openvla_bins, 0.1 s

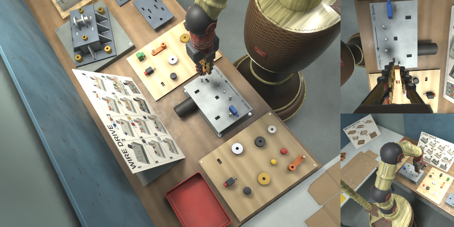R 118 -157 948, 14 31 94, -84 54 -5, 13. Camera 1007, -15 -31 -94

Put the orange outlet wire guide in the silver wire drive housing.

132 131 136 128 128 128 14
